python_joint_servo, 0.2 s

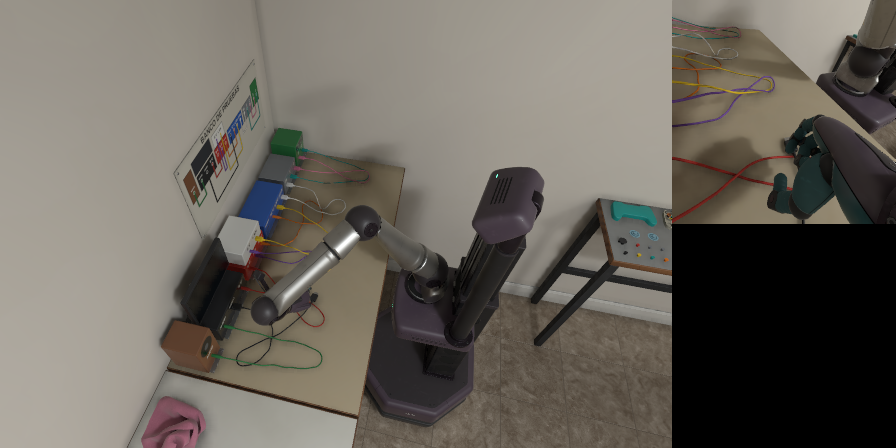R joints -17 42 33 75 142 -111 16, 475 176 61, 27 -30 -91, -73 -68 1, 17, tips 17 25 106, 17 69 108, 6 44 74, -10 40 66, -21 40 60. Torso joints 509. Base. Camera 195 763 1220, 15 -61 -78, -97 -23 0
arm.servo_j([-0.296, 0.733, 0.577, 1.301, 2.487, -1.934, 0.276])
arm.gripper.move(0.017)
arm.move_thumb(0.017, 0.025, 0.106)
arm.move_index(0.017, 0.069, 0.108)
arm.move_middle(0.006, 0.044, 0.074)
arm.move_ring(-0.010, 0.040, 0.066)
arm.move_little(-0.021, 0.040, 0.060)
torso.move(0.509)
base.move(0.000, 0.000, 0.000)

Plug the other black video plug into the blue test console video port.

arm.servo_j([-0.276, 0.746, 0.553, 1.270, 2.621, -1.968, 0.436])
arm.move_middle(0.006, 0.044, 0.073)
arm.move_little(-0.021, 0.040, 0.059)
